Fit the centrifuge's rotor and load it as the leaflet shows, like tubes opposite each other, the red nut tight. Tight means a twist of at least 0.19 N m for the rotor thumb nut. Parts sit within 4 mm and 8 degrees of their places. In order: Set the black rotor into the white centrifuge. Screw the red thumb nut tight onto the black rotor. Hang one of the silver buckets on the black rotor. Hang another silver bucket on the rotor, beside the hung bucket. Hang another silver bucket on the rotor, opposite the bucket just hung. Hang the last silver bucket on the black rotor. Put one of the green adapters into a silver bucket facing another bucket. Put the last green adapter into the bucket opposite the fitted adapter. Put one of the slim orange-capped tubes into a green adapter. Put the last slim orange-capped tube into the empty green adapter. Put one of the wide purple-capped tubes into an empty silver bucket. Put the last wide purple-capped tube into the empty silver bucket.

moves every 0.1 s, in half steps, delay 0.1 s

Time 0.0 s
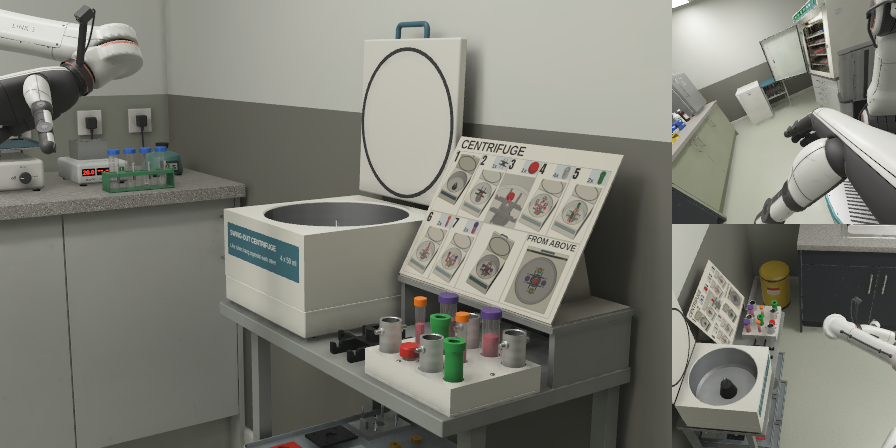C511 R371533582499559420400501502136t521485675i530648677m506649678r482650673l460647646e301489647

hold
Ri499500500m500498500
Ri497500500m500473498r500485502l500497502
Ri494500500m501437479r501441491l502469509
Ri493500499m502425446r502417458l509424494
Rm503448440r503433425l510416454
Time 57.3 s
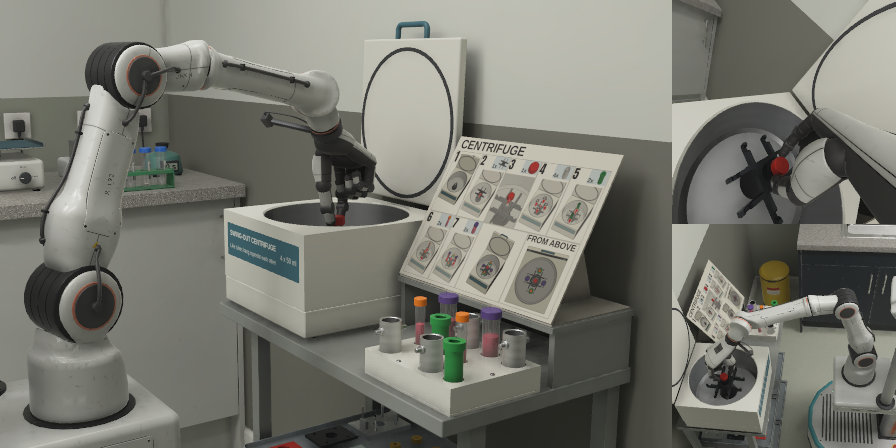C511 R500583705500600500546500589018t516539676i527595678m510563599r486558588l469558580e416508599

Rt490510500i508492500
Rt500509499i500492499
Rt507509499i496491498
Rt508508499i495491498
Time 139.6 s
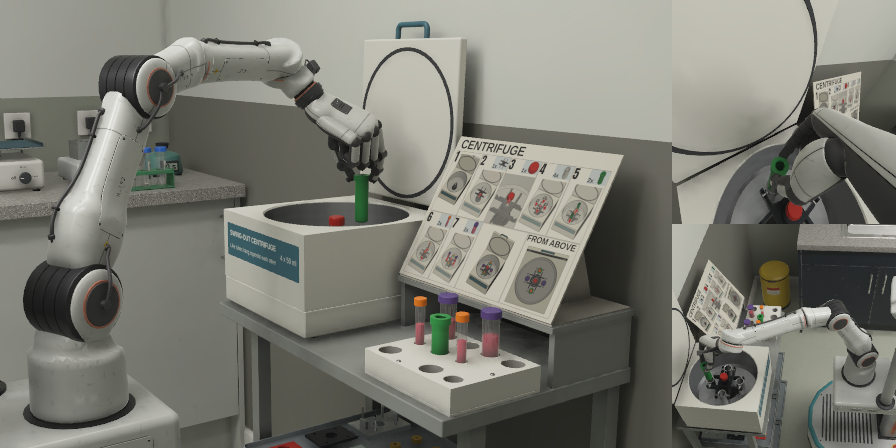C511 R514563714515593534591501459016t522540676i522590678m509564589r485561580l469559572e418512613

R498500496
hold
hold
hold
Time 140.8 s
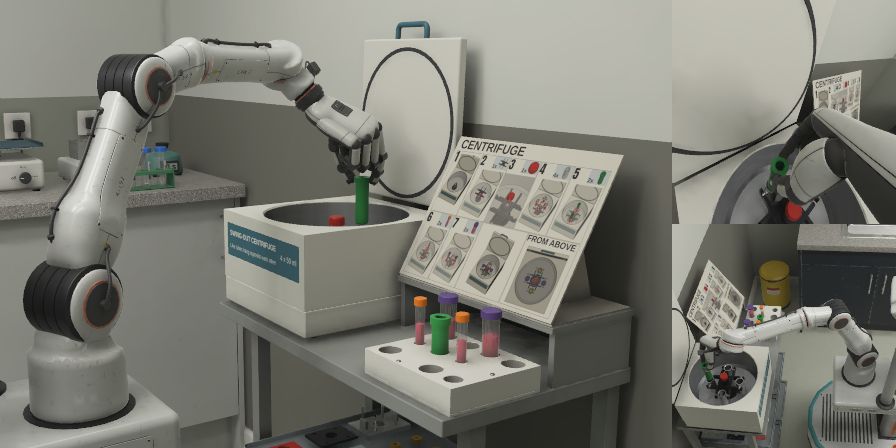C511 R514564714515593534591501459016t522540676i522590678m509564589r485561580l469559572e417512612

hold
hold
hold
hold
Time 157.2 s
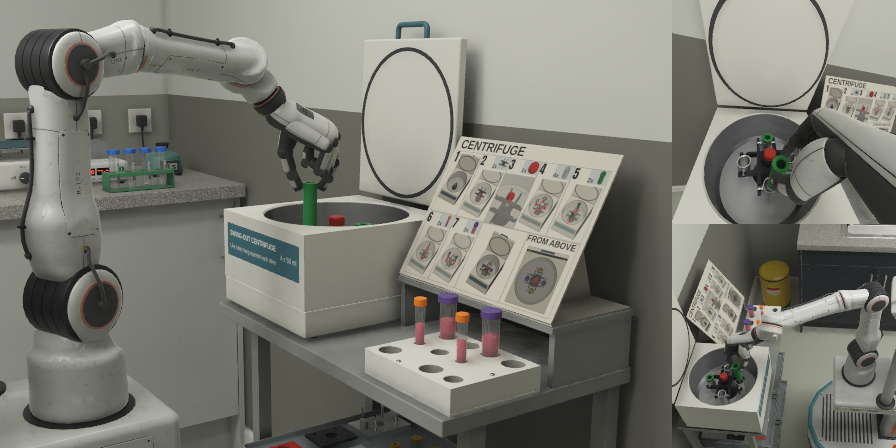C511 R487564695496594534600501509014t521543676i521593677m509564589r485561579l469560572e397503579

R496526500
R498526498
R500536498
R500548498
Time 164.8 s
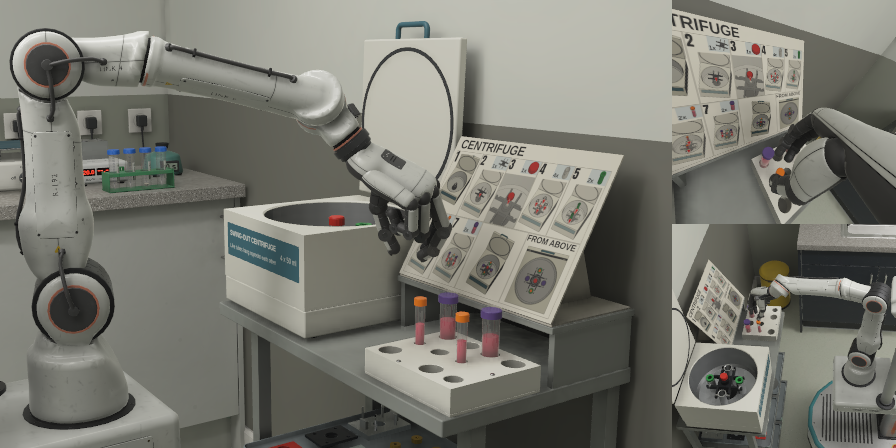C511 R532581613508596526593502464032t522540677i534592678m509593678r486557594l470556585e394503578

R507550487
R500536496
R498520500
R500510502
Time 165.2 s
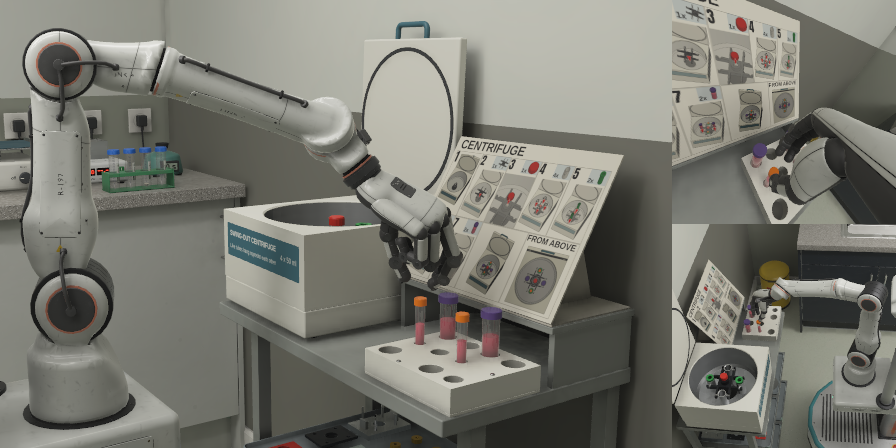C511 R534592609509597525593502462032t522540677i534593678m509593678r486557594l470556585e398503579

R500504500
hold
hold
hold
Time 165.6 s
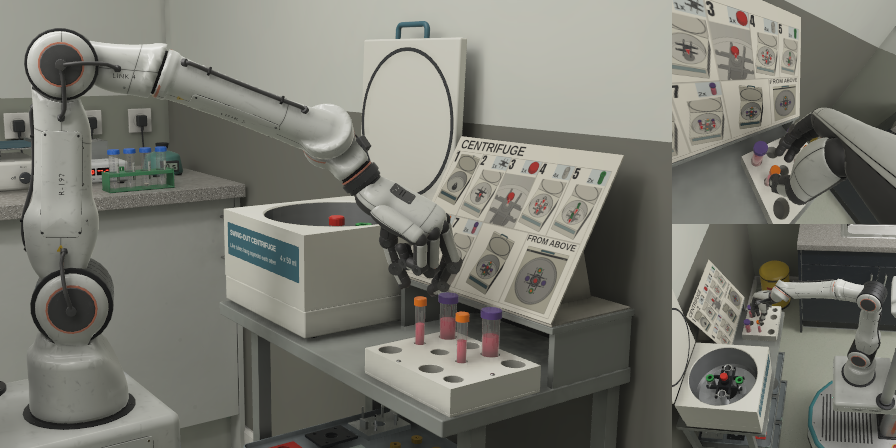C511 R535593609509597525592501462032t522540677i534593678m509593678r486557594l470556585e398503579

hold
hold
R498500502
hold
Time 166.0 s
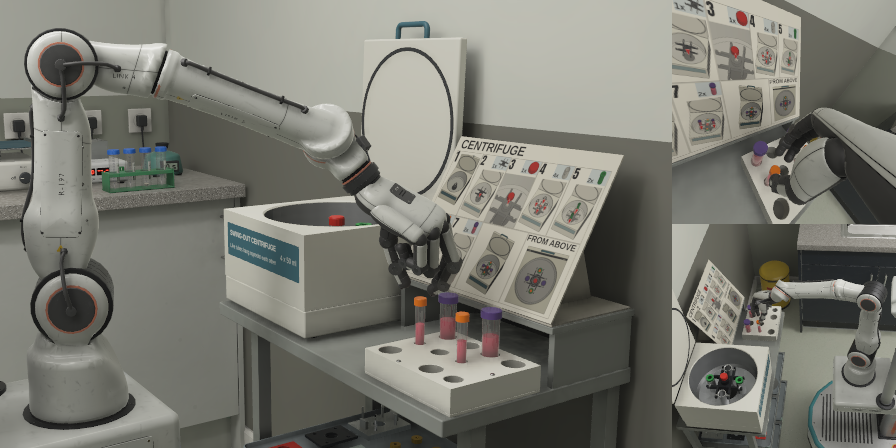C511 R535593609509597524592501462032t522540677i534593678m509593678r486557594l470556585e398503579

hold
hold
hold
hold
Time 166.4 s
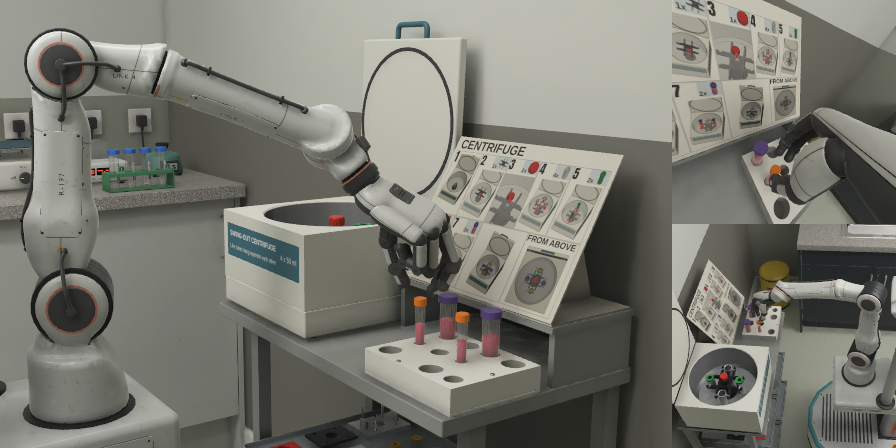C511 R534593609509597524593501462032t522540677i534593678m509593678r486557594l470556585e398503579

hold
hold
hold
hold
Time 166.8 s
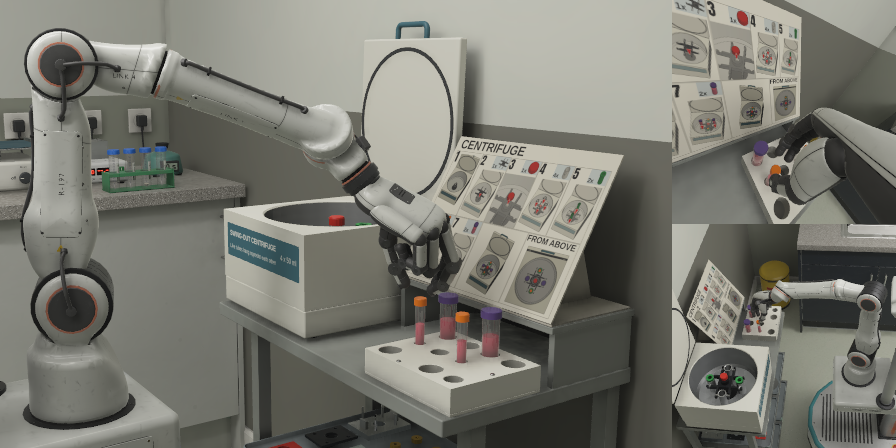C511 R534593609509597524593501462032t522540677i534593678m509593678r486557594l470556585e398503579

hold
R500506500
R500516502500502500500
R500526502
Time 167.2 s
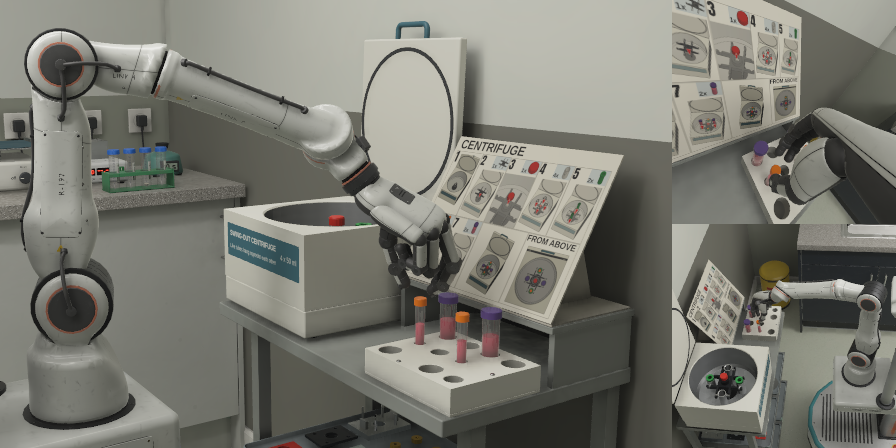C511 R535594609509597524592501462032t522540677i534593678m509593678r486557594l470556585e399503579

R500530502t500503500i500497500m500497500
R500526500t500506500i500495500m500495500
R498518500i500495500m500495500
R498510500t499505500i500495500m500495500
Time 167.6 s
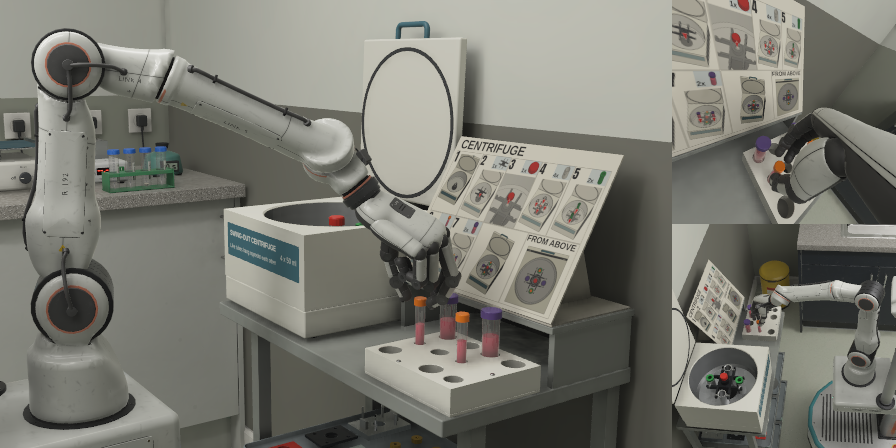C511 R535599610509597524592501461026t522543677i534591678m509590678r486557594l470556585e401503580

Rt499505500i500495500m500495500
Rt500505500i500494500m500495500
Rt500502500i500494500m500495500
Rt500503499i500498499m500499499
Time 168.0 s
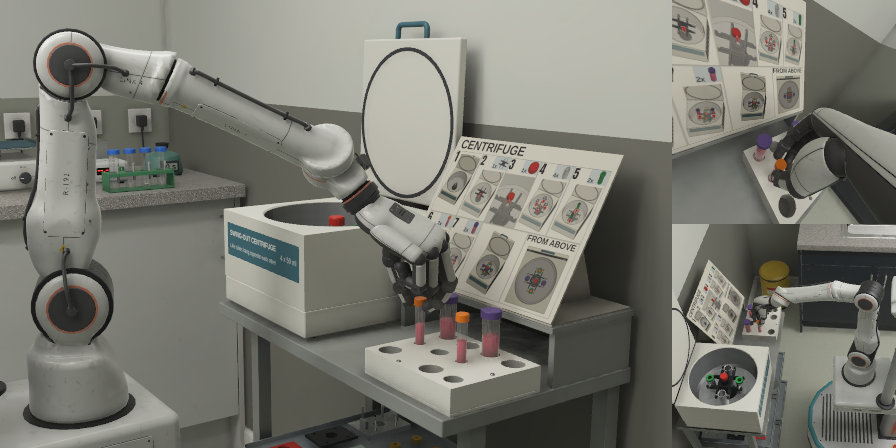C511 R535601610509597524592501461015t521548677i534585678m509585678r486557594l470556585e401503580

Rt501509497i499498498m500498498r500500498l501500498
Rt501514496i499497498m500496498r500500496l501500496
Rt501513496i499494498m500494498r500500496
Rr500500496l501501496
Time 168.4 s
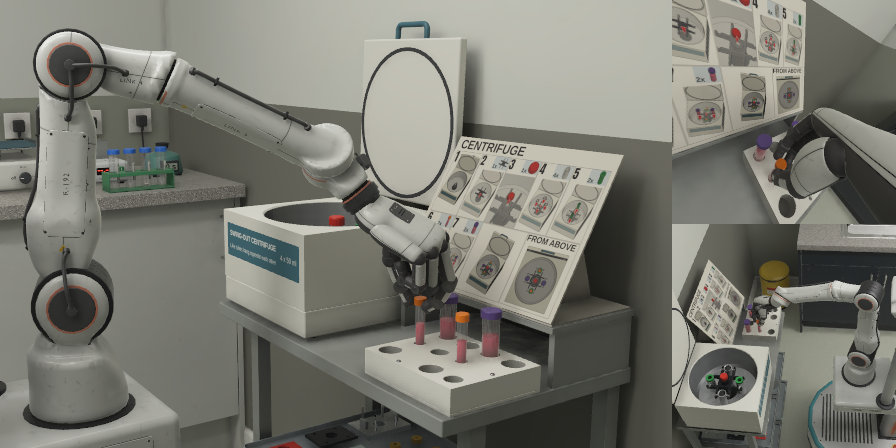C511 R535601610509597524592501461013t521550676i534584678m509584678r486557592l470556583e401503580

Rr500500496l501501496
Rr500500496
Rr499501496l500501497
Rr499501496l500501497
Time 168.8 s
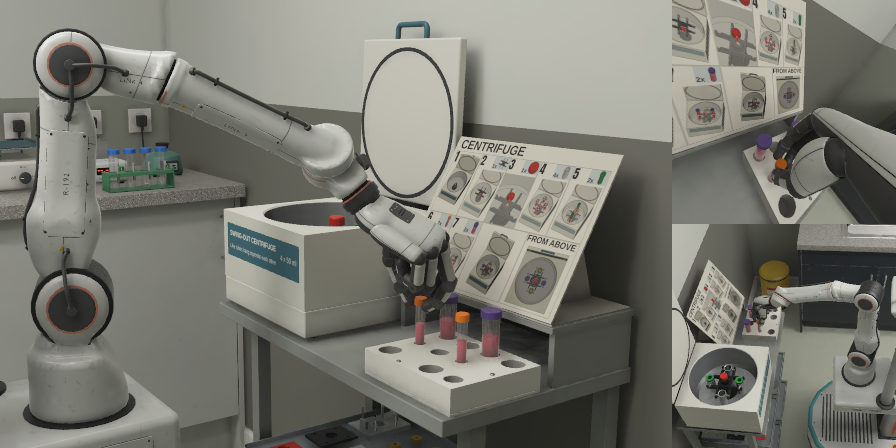C511 R535601610509597524592501461012t521550676i534584678m509584678r487557586l470557578e401503580

R498486500
R498472500r500501497l500501497
R500448500
R498430502
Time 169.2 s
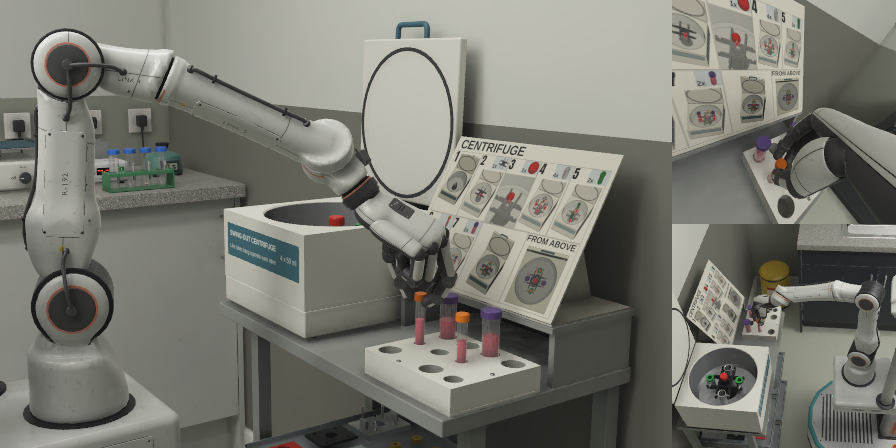C511 R535598610509597524592501461012t521550676i534584678m509584678r486558582l469558574e400503579

R497412514r499502499
R493404531
R488414555
R485428575m500494497r500502499l500500499
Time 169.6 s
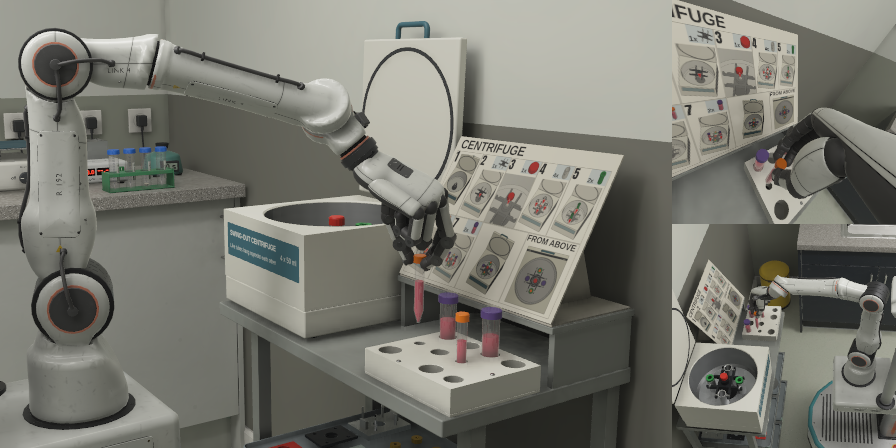C511 R534578615510597524592501461012t521550676i534584678m509584678r485560580l469559573e395503578

R484440585
R481442591
R481442593
R481444591
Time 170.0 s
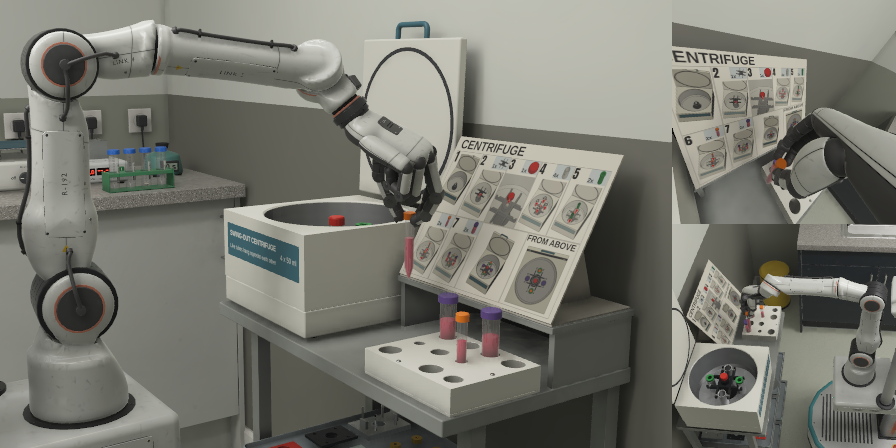C511 R530564633510597524592500461012t521550676i534584678m509584678r486561579l469559572e399503580

R483444591
R483448593
R481452595
R480458597
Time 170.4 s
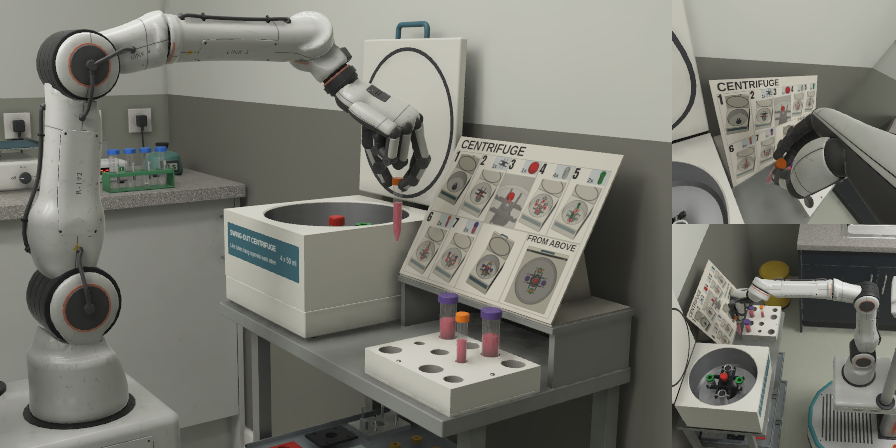C511 R527554651510597524592500461012t521550676i534584678m509584678r486561579l469559572e404503584

R480462601502498500500
R480472601
R478480602
R478486604
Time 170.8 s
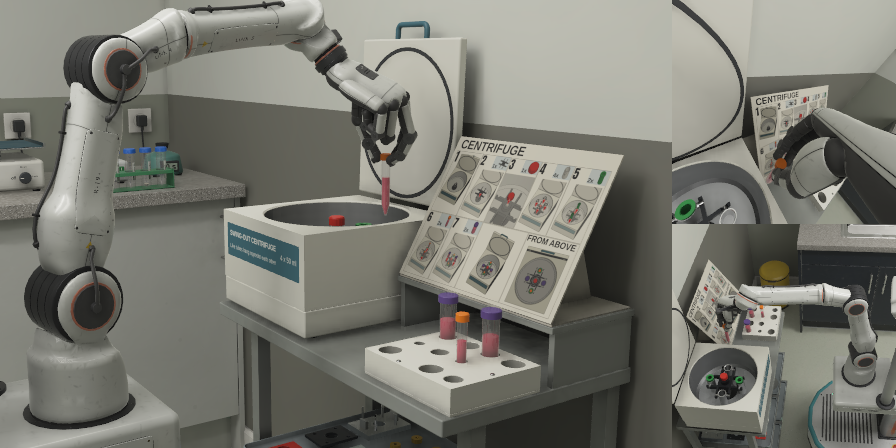C511 R522545676510597524592500461012t521550676i534584678m509584678r486561579l469559572e413506597

R478492604502498500500
R480496604
R480500604
R480506599502498500500
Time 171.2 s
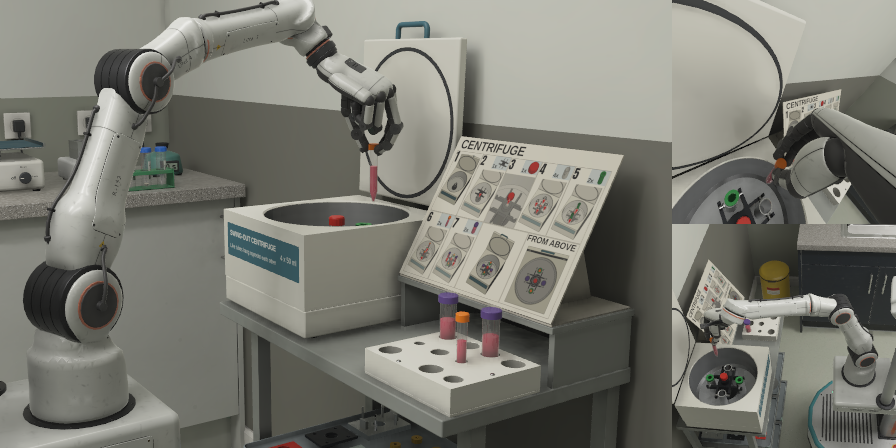C511 R518544696510597523592500461012t521550676i534584678m509584678r486561579l469559572e419511609

R482524579
R489542549
R496542522
R500532504
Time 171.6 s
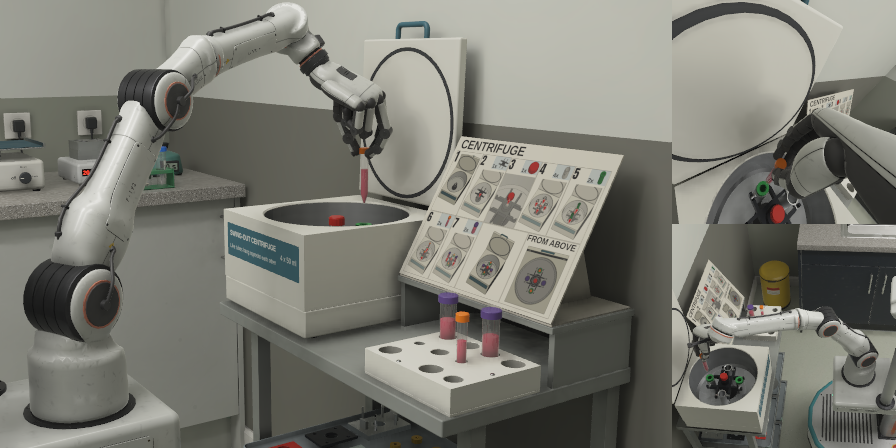C511 R514550714510597523592500462012t521550676i534584678m509584678r486561579l469559572e423518622

R500520498
R500510496
hold
R498500496
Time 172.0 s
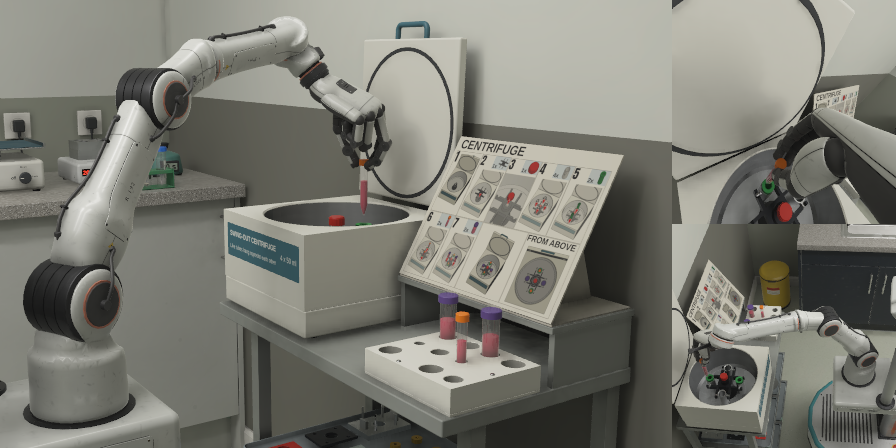C511 R514555715509597524593500462012t521550676i534584678m509584678r486561579l469559572e422518621

Rt502511497
hold
hold
hold
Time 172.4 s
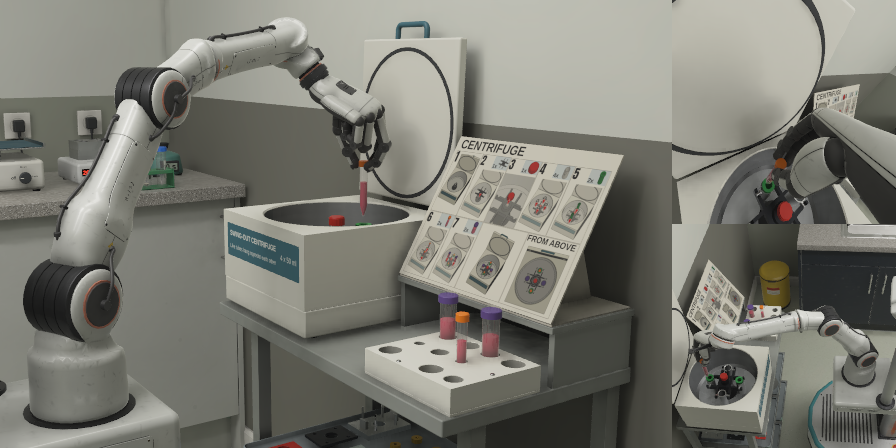C511 R514556715509597524593501462012t522550676i534584678m509584678r486561579l469559572e422517620

R500498496
R501498494
hold
hold
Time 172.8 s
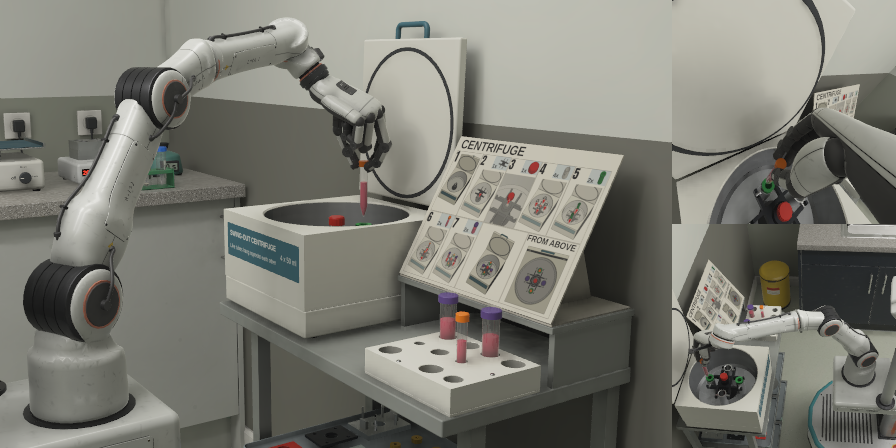C511 R514556715509597524593501462012t522550676i534584678m509584678r486561579l469559572e422517620

hold
hold
hold
hold
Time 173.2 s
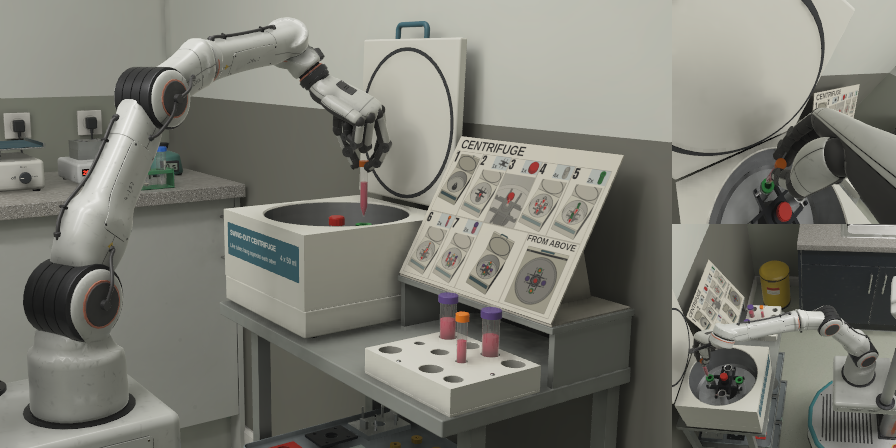C511 R514556715509597524593501462012t522550676i534584678m509584678r486561579l469559572e422517620

hold
hold
hold
hold
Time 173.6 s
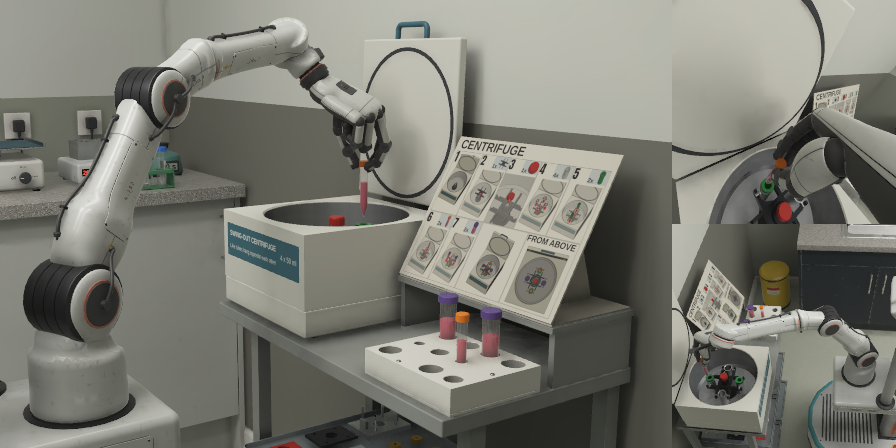C511 R514556715509597524593501462012t522550676i534584678m509584678r486561579l469559572e422517620

hold
hold
hold
hold
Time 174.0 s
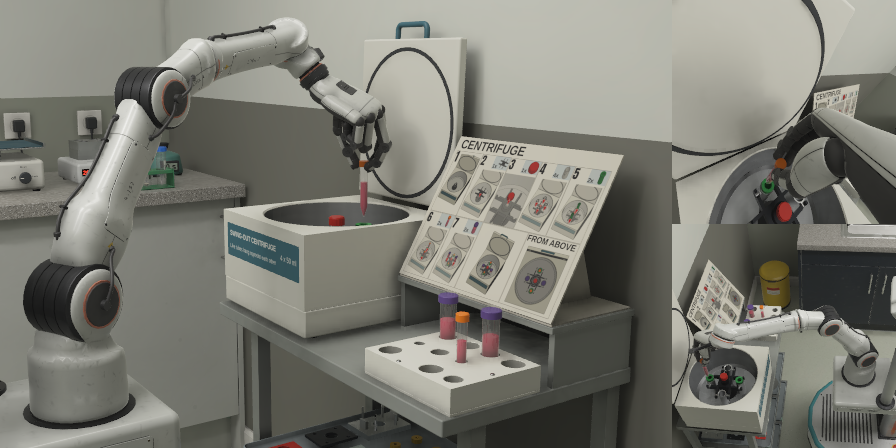C511 R514556715509597524593501462012t522550676i534584678m509584678r486561579l469559572e422517620

R498508496496500500500
R496518496492500499500
R498526498
R498530496
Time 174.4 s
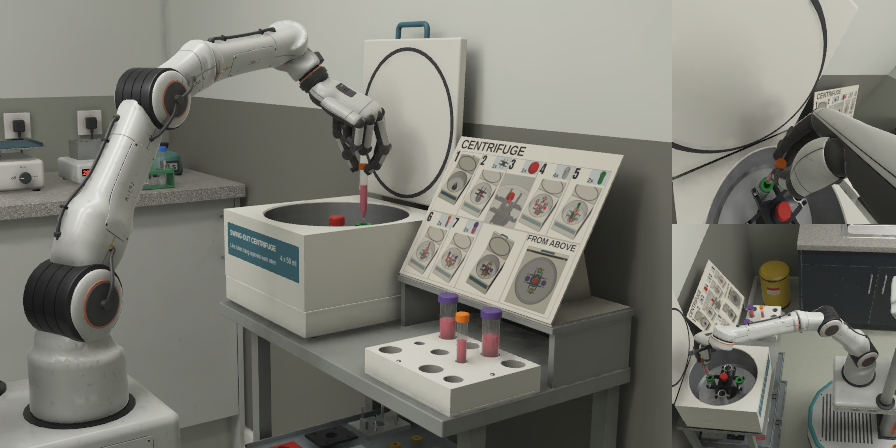C511 R514558714509597521593499462012t522550676i534584678m509584678r486561579l469559572e422518621

R500540496
R500550496
R500564496
R498570496
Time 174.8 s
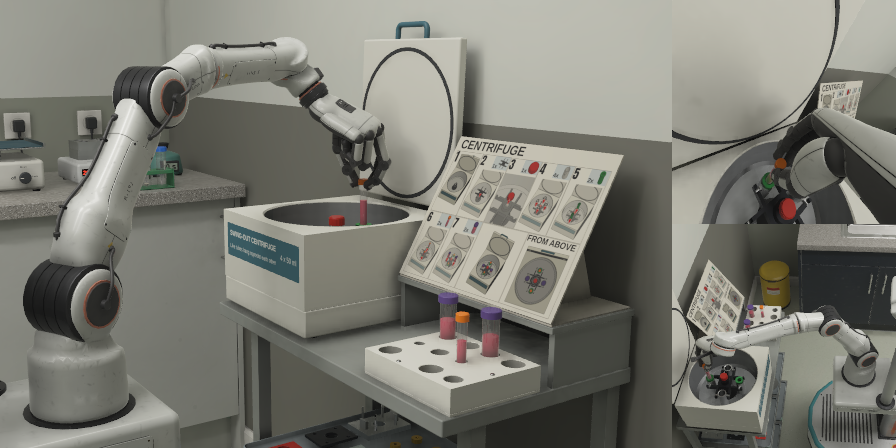C511 R514569714510597521593499462012t522550676i534584678m509584678r486561579l469559572e421517619

R498562496
R498550498
R500532496500502500500
R501522494500506500500
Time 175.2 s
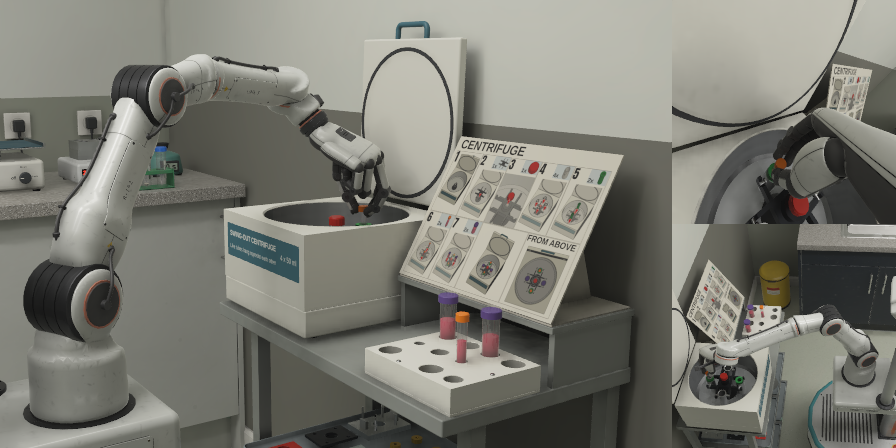C511 R514581714510597521593499462012t522550676i534584678m509584678r486561579l469559572e421516619

hold
hold
R500498498
hold
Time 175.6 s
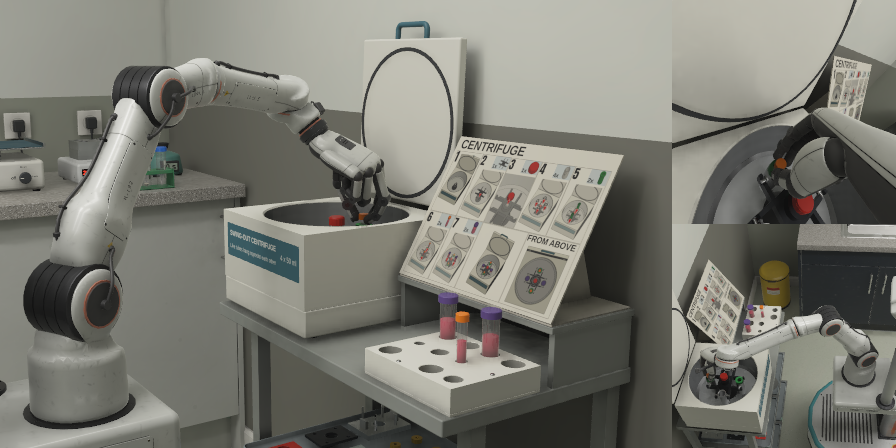C511 R514584714510597521592499460012t522550676i534584678m509584678r486561579l469559572e421517620

hold
hold
hold
hold
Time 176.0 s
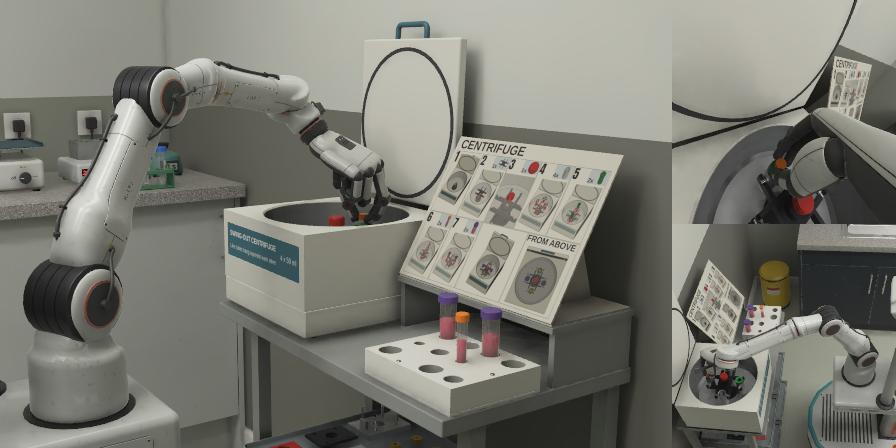C511 R514584714510597520592499460012t522550676i534584678m509584677r486561579l469559572e421517620

hold
hold
Rt500510497
Rt500505499i499497499m500498499
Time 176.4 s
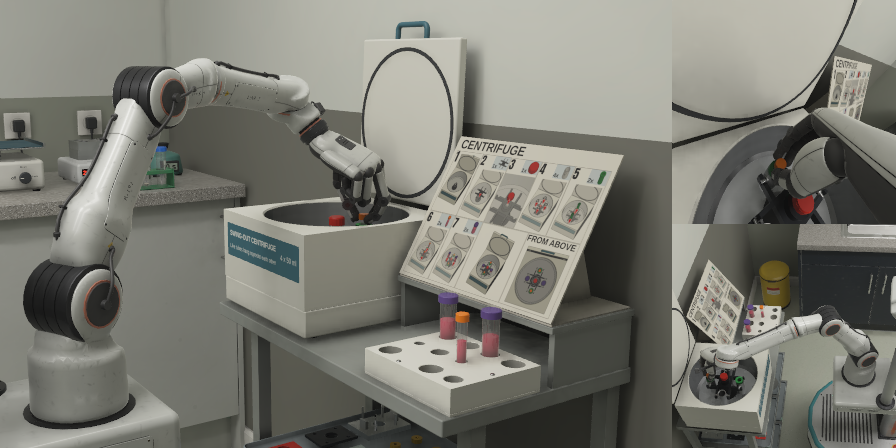C511 R514584714510597520592499460012t522550676i534584678m509584677r486561579l469559572e421517620

Rt500499500i500501500m500501500
Rm500501500
Rt500499500i500502500m500502500
Rt500498500i500502500m500502500
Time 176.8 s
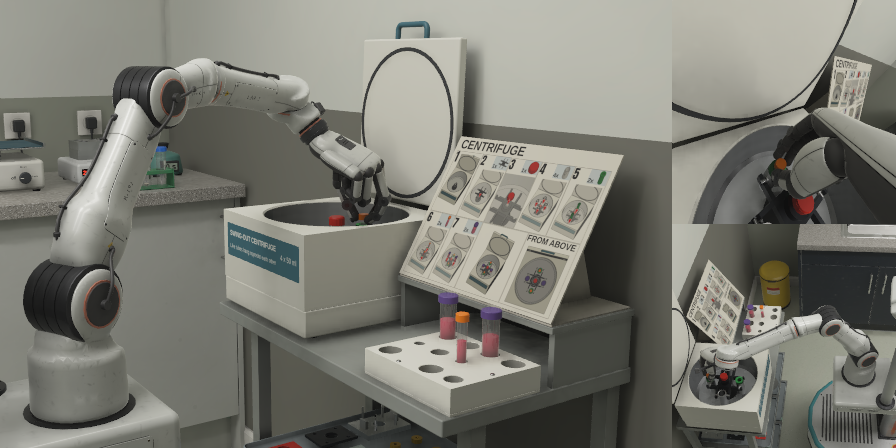C511 R514584714510597520592499460015t522548677i534585678m509585678r486561579l469559572e421517620

Rt500496500i500504500m500504500
Rt500492500i500507500m500507500r500497504l501498505
Rr500496506
Rr500499507l501498508
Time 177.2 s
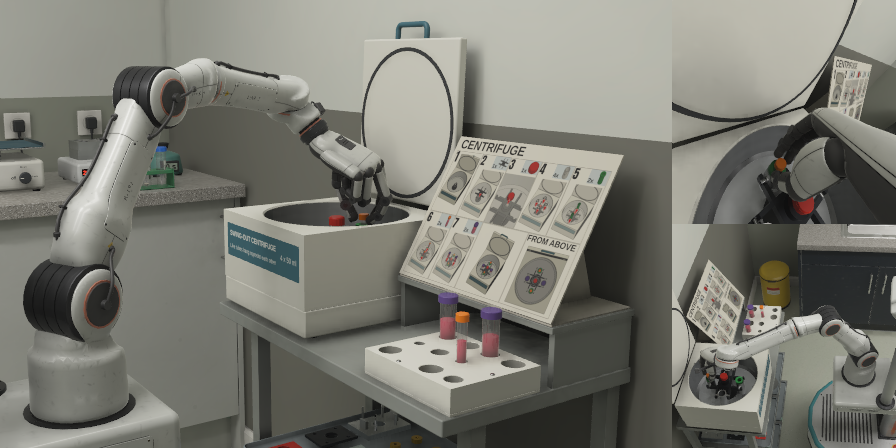C511 R514584714510597520592499460028t521542677i534591678m509591678r486559582l469558575e421517620

Rt500499500i499501500r500499505
R498488496l500500504
R498474496r500500503l500500502
R501452492r500500503l501500502
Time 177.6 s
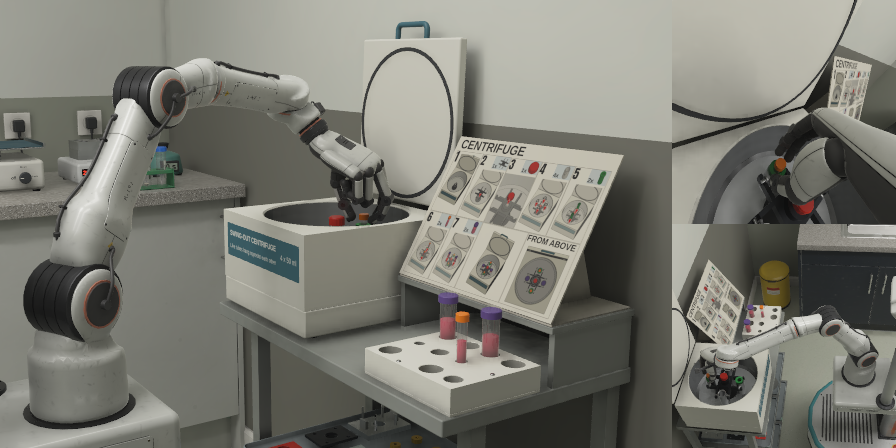C511 R514583714510597520592499460032t521540677i534593678m509593678r486557588l469556581e421517620

R504436482r500500503l501500502
R512440457r500500503
R519458428500498500500l501499501
R525482406r500500502
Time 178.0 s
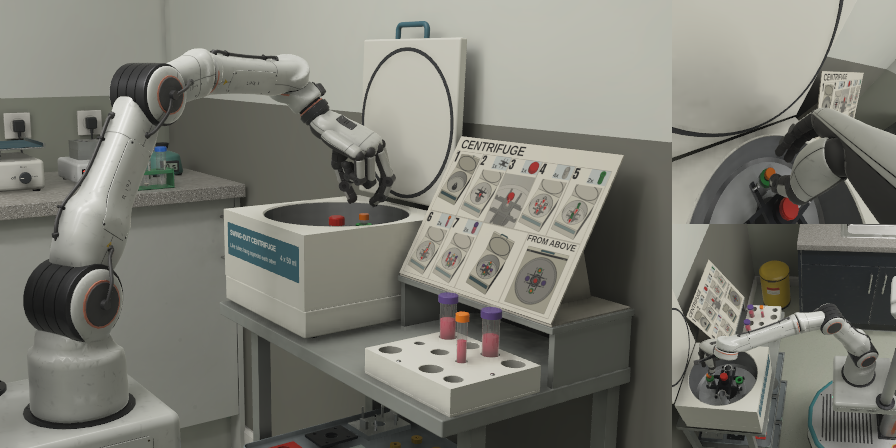C511 R515572710510597520591499460032t521540677i533593678m509593678r486557592l470556584e420515617

R528496398502498500500
R531504395502498500500
R529504394500498500500
R529504394500498500500
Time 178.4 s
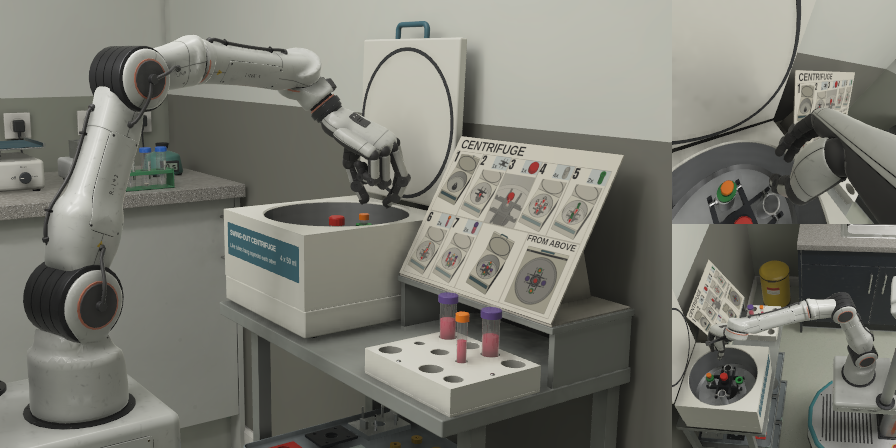C511 R521571689510597522592500462032t521540677i533593678m509593678r486557594l470555584e416508602

R529506392500498500500
R529506392
R529506394500498500500
R528506396
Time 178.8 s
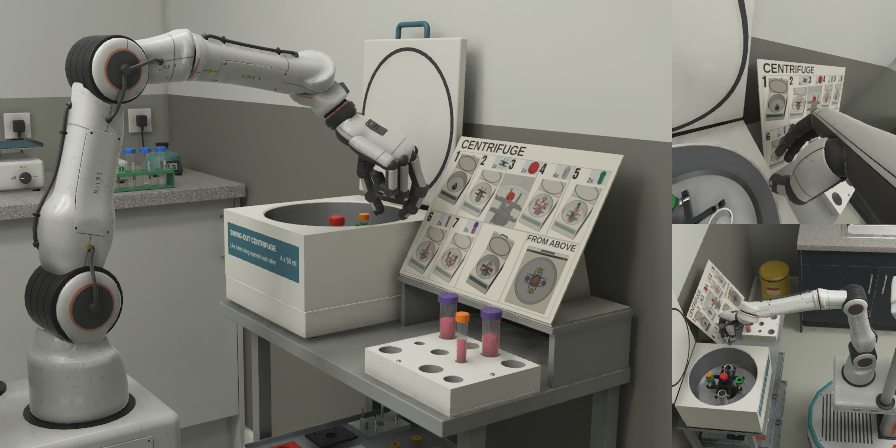C511 R528572666509597523593500464032t521540677i533593678m509593678r486557594l470555584e410505590

R528506396
R528506396498500498500
R528506396500498498500
R529508394
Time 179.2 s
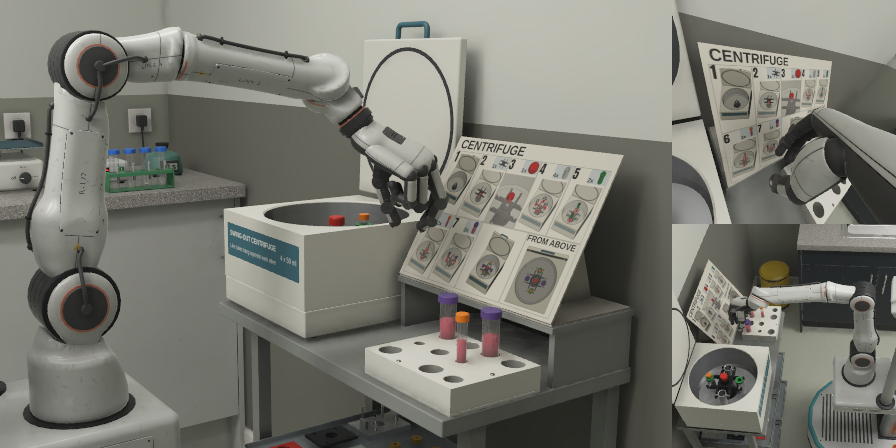C511 R534574644508597523594500465032t521540677i533593678m509593678r486557594l470555584e405504584

R529508394500498500500
R528510396
R526510396
R526510396498500498500
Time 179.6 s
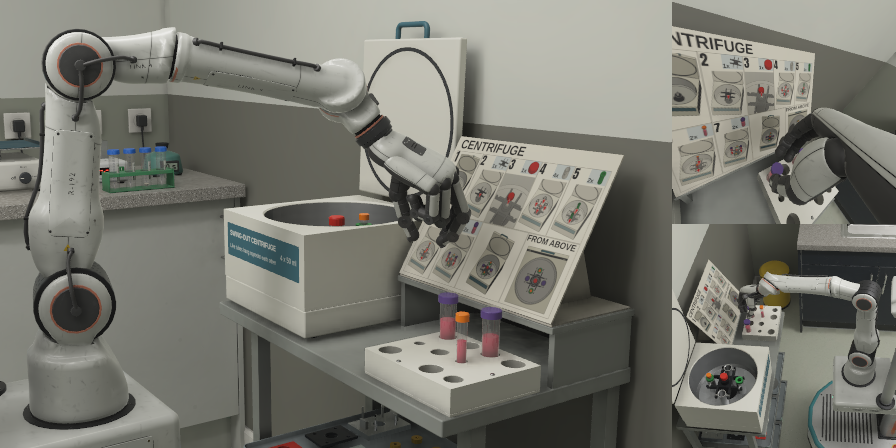C511 R540576621507597525594501467032t521540677i533593678m509593678r486557594l470555584e403503581

R529508394500498498500
R528514398500498500500
R526520404
R519534428
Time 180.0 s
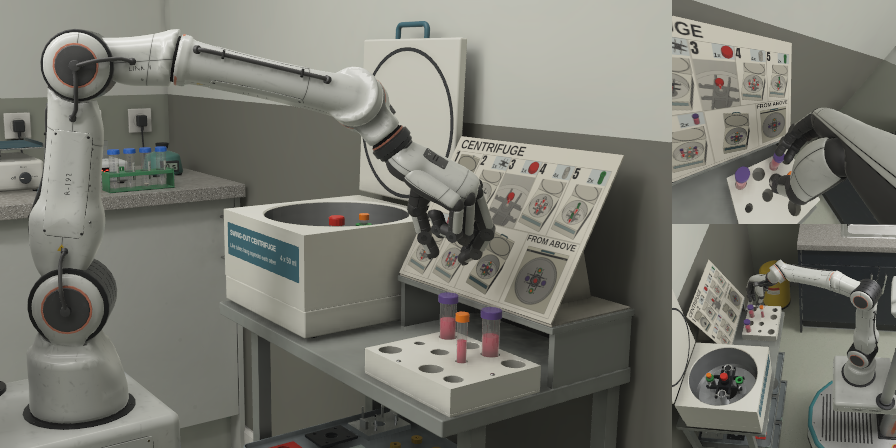C511 R546578598507596525595501469032t521540677i533593678m509593678r486557594l470555584e405503579

R513552453498500498500
R504554478
R501542494
R498522500
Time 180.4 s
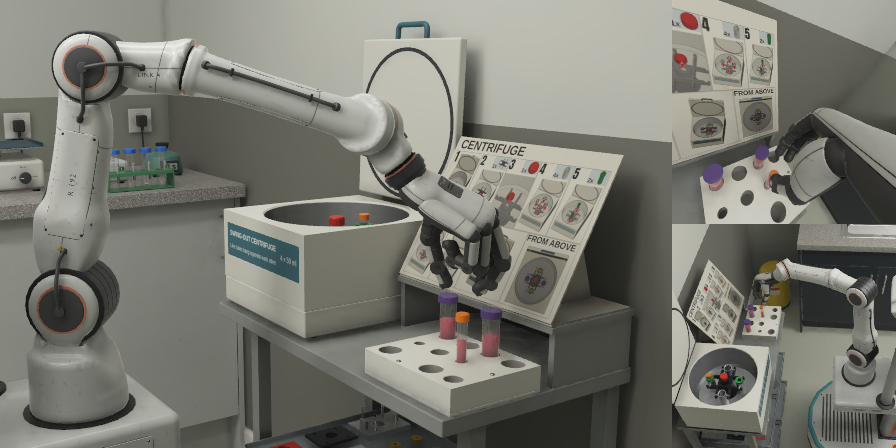C511 R549588587507596525595501469032t521540677i533593678m509593678r486557594l470555584e410504579

R498514502
hold
R498502502
R498500500
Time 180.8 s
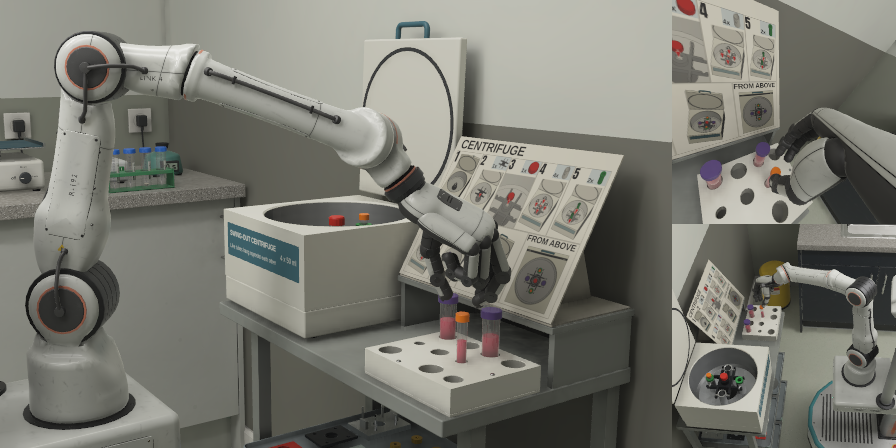C511 R549592587508597525595501469032t521540677i533593678m509593678r486557594l470555584e410504579

hold
hold
hold
hold
